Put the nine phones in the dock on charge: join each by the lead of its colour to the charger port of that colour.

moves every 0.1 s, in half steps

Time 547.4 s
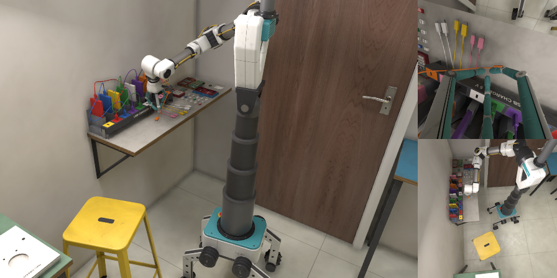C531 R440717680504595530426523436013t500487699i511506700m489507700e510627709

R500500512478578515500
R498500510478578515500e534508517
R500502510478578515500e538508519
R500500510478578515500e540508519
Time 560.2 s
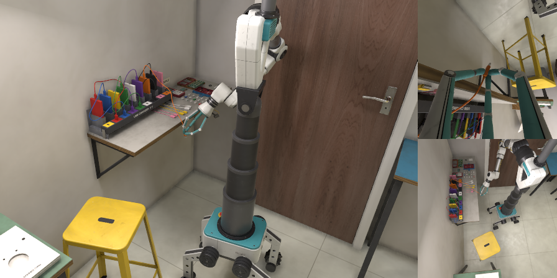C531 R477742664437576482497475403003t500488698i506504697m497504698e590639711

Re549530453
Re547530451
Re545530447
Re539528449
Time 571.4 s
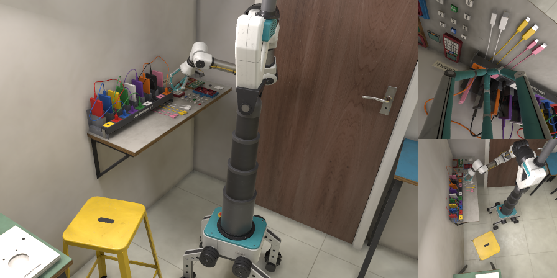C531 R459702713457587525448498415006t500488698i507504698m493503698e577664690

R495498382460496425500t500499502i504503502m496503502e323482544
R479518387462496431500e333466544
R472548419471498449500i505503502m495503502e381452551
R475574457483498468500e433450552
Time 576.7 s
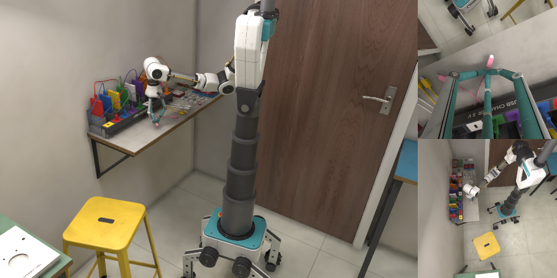C531 R438723656500600500400500494000t500492701i505503700m496503700e527670667

R452504403502568502500
R452504403502562502500
R454504407500554500500
R456504411500548500500
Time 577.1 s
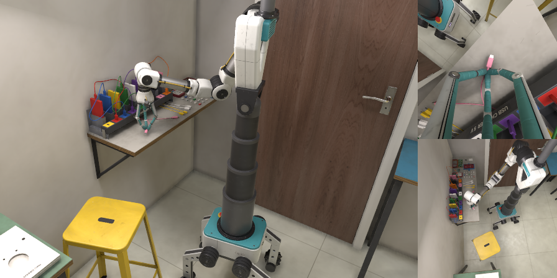C531 R429724640500600500404500530000t500492701i505503700m496503700e519670650

R458502417500540500500
R460502421500534502500
R462502423500528502500
R464502423500524502500
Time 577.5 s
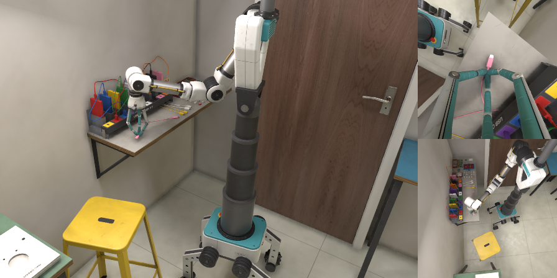C531 R423725628500600500411500546000t500492701i505503700m496503700e512668639

R462500423500520500500
R462500421500518500500
R462500421500516500500e457470469
R462500421500514502500e454468489
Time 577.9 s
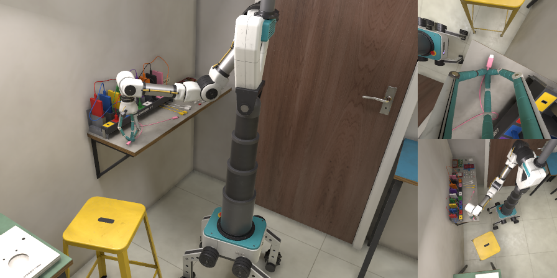C531 R415725614500600500418500557000t500492701i505503700m496503700e505663630

R464500425500514502500e450464501
R464502427500514502500e448458501
R468504431502514500500e448454495
R471508439502512498500e448454487
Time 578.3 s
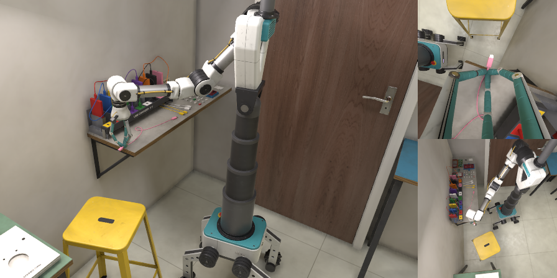C531 R409726602500600501423499564000t500492701i505503700m496503700e497656630

R477516451504508496500e452452483
R483522464508504496500e452452479
R487528474510502494500e455448473
R490528482512502494500e459446467
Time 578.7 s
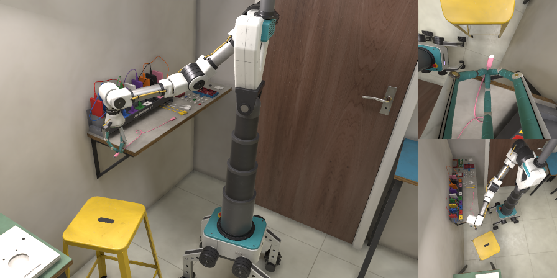C531 R406730596504600506425499566000t500492701i505503700m496503700e489648626

R494520490
hold
hold
R502498500500500500500
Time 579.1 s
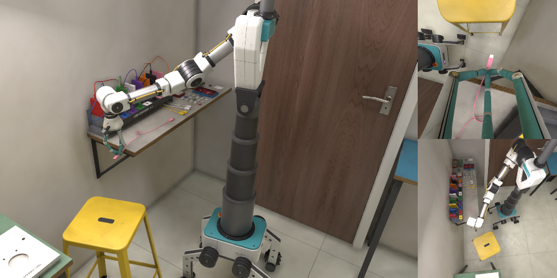C531 R406733596505599509425498566000t500492701i505503700m496503700e486644623

hold
hold
hold
hold
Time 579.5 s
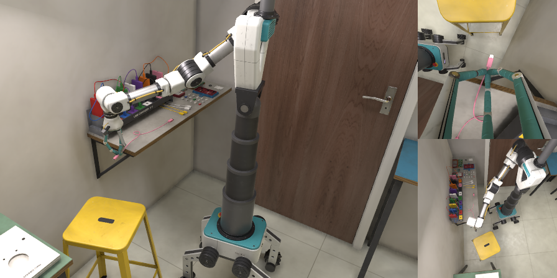C531 R406733596505599509425498566000t500492701i505503700m496503700e486643623

hold
hold
hold
Ri491494496m509494496
Rt500506497i495497497m504496497
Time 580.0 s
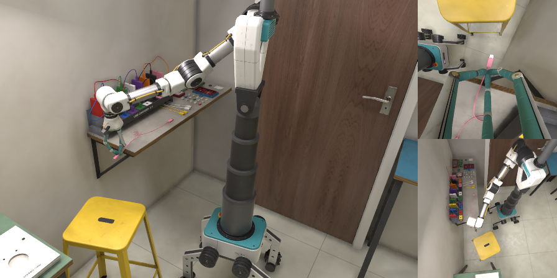C531 R406733596505599509425498566000t500492701i505503700m497503700e486643623

Rt500498498i503501498m496501498
Rt500493499i508504499m491504499
Rt500492500i509505500m490505500
Rm492504501
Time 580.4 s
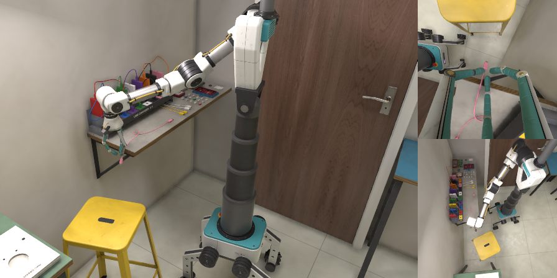C531 R406733596505599509425498566014t500486699i511507699m489507699e486644623

Rt500498500i502501500m497501500
hold
Rt500501500
hold
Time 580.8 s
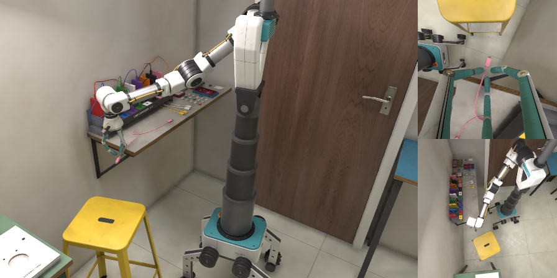C531 R406733596505599509425498566019t500484700i513508699m486508699e486644623

hold
hold
hold
hold
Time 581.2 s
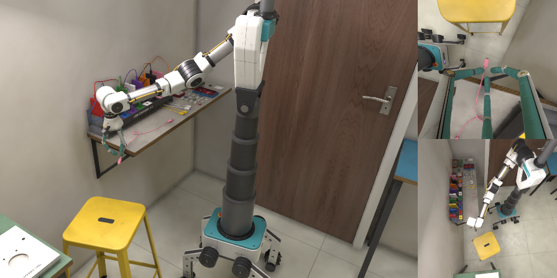C531 R406733596505599509425498566018t500485700i513508699m486508699e486644623

R504498500
hold
hold
hold
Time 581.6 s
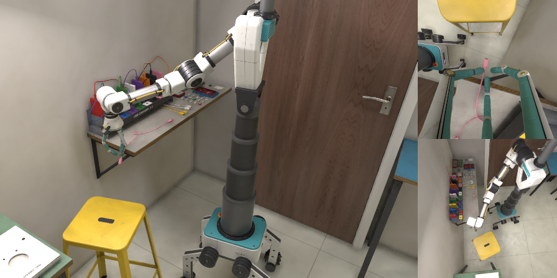C531 R406733596505599509425498566018t500485700i513508699m486508699e486644623

R504498498498488500500t500501500i499499500m501500500
R506500498496474500500t500505499i495497499m504498499
R508502498494456502500t500501500i499500500m501500500
R510504498492444502500t500499500
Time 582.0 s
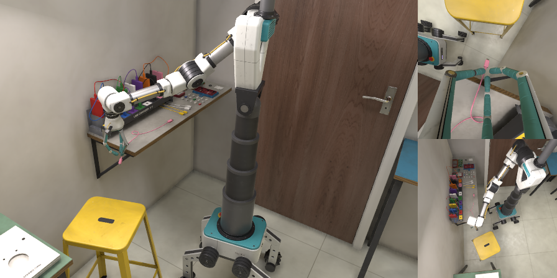C531 R406733596504600507415499553013t500487699i511506699m488507699e487645625

R512504498490434502500
R512504498490430502500
R512504498490434502500
R510506498492444502500t500501500i500499500m501499500e505508538
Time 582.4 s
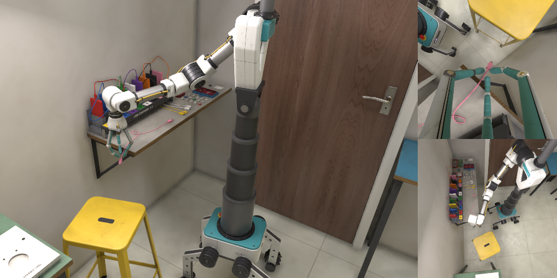C531 R408734595501600502401500517016t500485699i512507699m488507699e489649632

R508510500494460502500t500504499i496497499m504497499
R506516502496476500500t500502500i499499500m501499500
R504512502498488500500t500504500i497498500m503498500
Rt500504501i497499501m502499501
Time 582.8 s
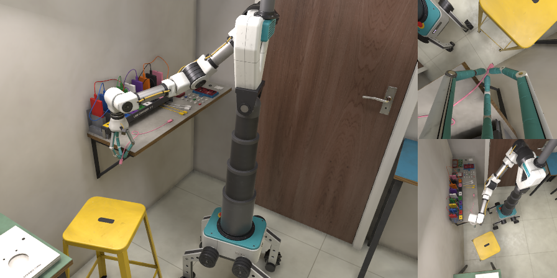C531 R408737596500600500400500502009t500489699i510505699m490505699e490650636

Rt500504500m503499501
Rt500505500i496498500m503498500
Rt500506500i496497500m504498500
Ri496497500m505497500
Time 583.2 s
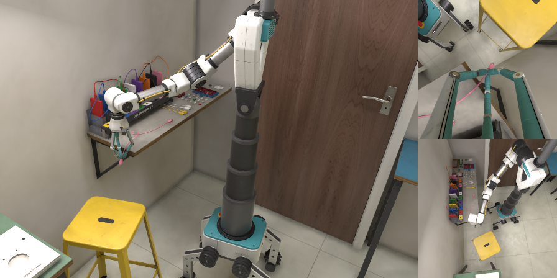C531 R409737596500600500400500502002t500494700i505503700m493505700e490650636

Rt500507499i496497500
Rt500508499i495497499m506495499
Ri494496499m507495499
Rt500506498i496497498m504496498
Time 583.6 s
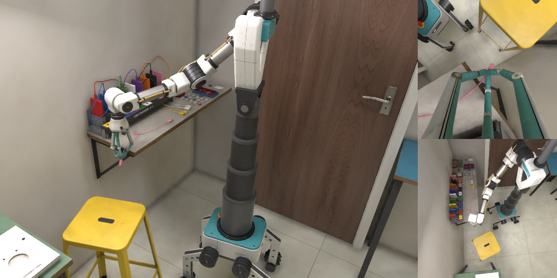C531 R409737596500600500400500502000t500495702i504504701m494505702e490650636

Rt500511495i489493495m511492494
Rt500516493i483489492m517488492
Rt500518493i481487491m520486491
hold
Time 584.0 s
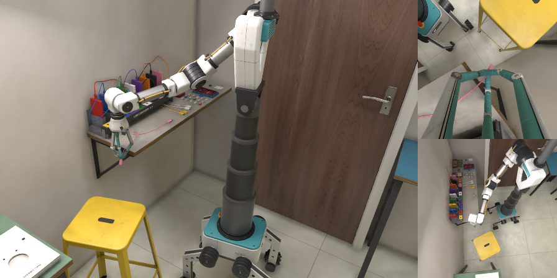C531 R409737596500600500400500502000t500496701i503504700m495505701e490650636

Rm519487491
hold
hold
R500480498t500523490i474483486m526483486
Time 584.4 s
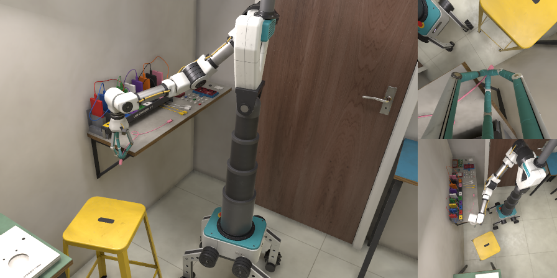C531 R409737595500600500400500502000t500496701i503504700m495505701e490650636

R500456496502500500500t500525488i472482484m528482484
R500426496t500525489i472482485
R502404498504502500500t500518493i480486490m520487490
R508388510504502498500t500512496i488491495m512491495
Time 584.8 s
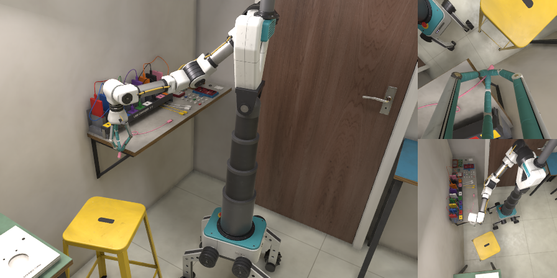C531 R408724595500600501400500502000t500496701i503504700m495504701e489650638

R517384526506502498500t500511496m512492495
R529392551506502496500
R538404569508504496500e506500564
R546414583508504496500e510502574
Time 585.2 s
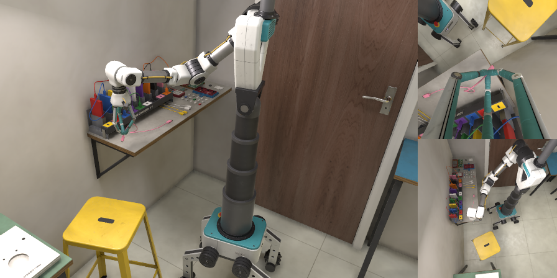C531 R412709602501600504400501503000t500496701i503504700m495505701e490650646

R548420589510504496500e506488594
R550422591510504496500e499470612
R550424591510504496500e495448628
R550426593508504496500e495432632
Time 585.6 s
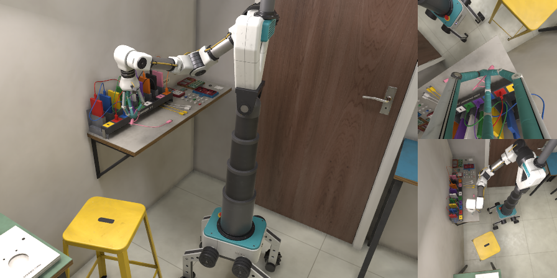C531 R421694620502599510400501506000t500496701i503504700m495505701e491646664

R550430593508504496500e497418634
R550432595508504494500e503408632
R550438599508504494500e507398628
R548442603508504494500e515388622
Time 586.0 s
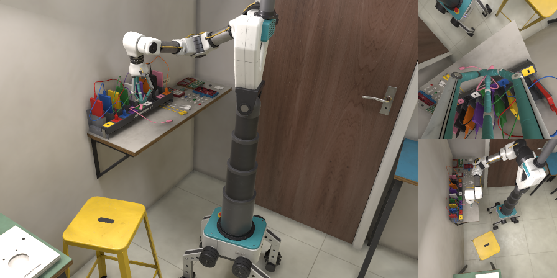C531 R430683637504599515400503508000t500496701i503504700m495505701e491632686

R548446605510504494500e523382617
R547450607510504496500e531378609
R547456609510506496500e540378599
R545462611510506496500e546376589
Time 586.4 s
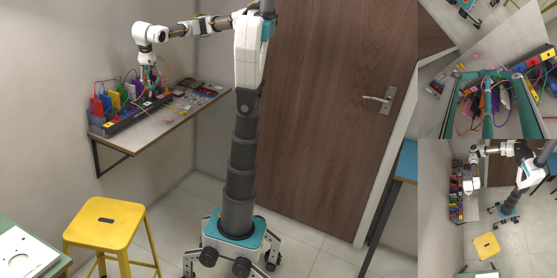C531 R438675656506598520401504511000t500496701i503504700m495505701e496612705

R543466613510506494500t500513495m513491494e550382577
R541470615510506494500t500514495i486490494m515490493e556412565
R541472615510506494500i485490493e567444560
R541472615510504496500e573468554
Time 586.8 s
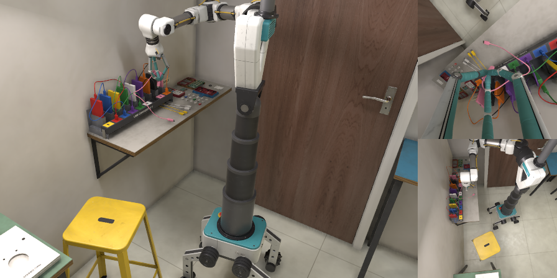C531 R445670677509596525401506515000t500496701i503504700m495505701e505596717

R543472615510504496500e575474550
R541472615510504496500
R539474615512506496500i486490494
R531474617512506496500i485490493
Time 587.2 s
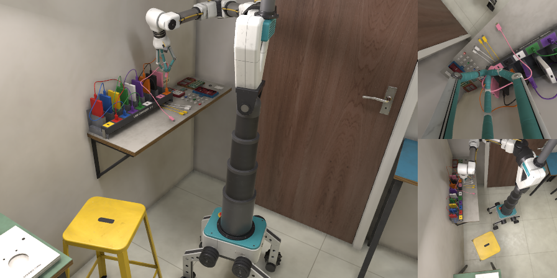C531 R452666697512594531402507517000t500496701i503504701m495505701e518592725

R519476618512506496500i486490494
R497480618512504496500i485490493
R473486615512504496500t500512496i488491495m512491495
R447494607512504496500e478492491
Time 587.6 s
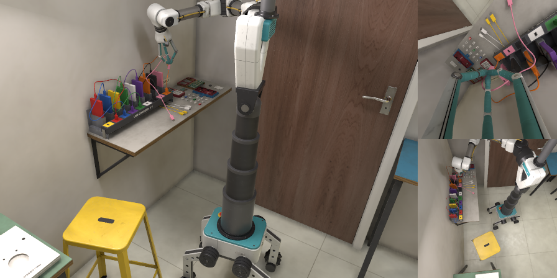C531 R451663718515592536403508521000t500496701i503504701m494505701e524590728

R426500594512504496500t500512495m513491494
R416504580510504498500t500514495i486490494m515490493
R416510568510502500500t500515494i485490493m516489492
R435518550t500512495i488491494m512491494
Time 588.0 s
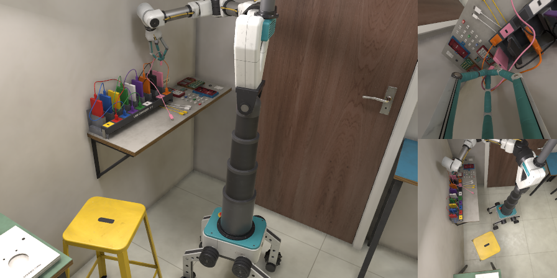C531 R438665732518590540403509523000t500496701i503504701m495505701e516590724

R455526533
R478520515
R492510506502500500500
hold
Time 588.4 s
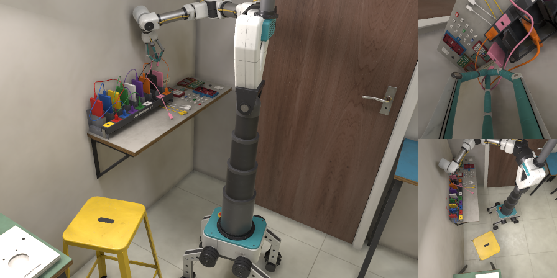C531 R433668736518589541403508524000t500496701i503504701m494505701e511592721

hold
R502498496500500502500
hold
hold
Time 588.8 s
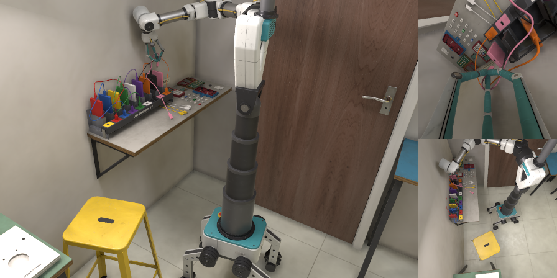C531 R433668736517589541403508524000t500496701i503504701m494505701e511592721

hold
hold
R500496496
R500496494
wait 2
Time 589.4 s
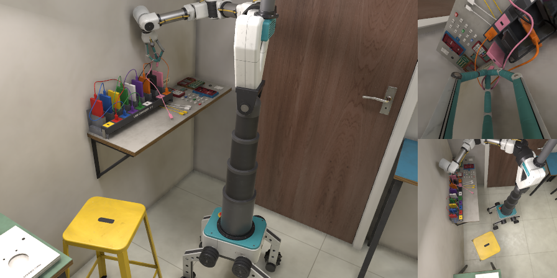C531 R433668736517589541403508524000t500496701i503504701m494505701e511592721

hold
hold
R506494496496506508500
R510494496490512518500
R516494496481520530500
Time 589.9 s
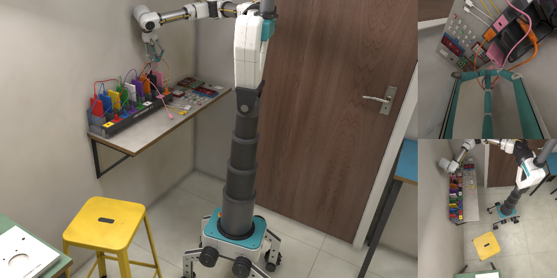C531 R433668735516590540403506525000t500496701i503504701m494505701e513592722

R522494497475526539500
R526492497471532547500e609500547
R528492495469538551500e621498545
R522494495473546545500m513491494
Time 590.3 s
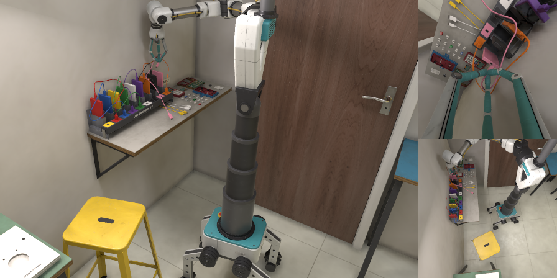C531 R436668734496597524411486543000t500496701i503504701m494505701e530592730

R514498494479556532500t500513495i487491494
R502504496490562506500t500514495i486490494m515490493
R490508498498562486500i485490493
R484510496503554476500t500512496i488492495m512491495
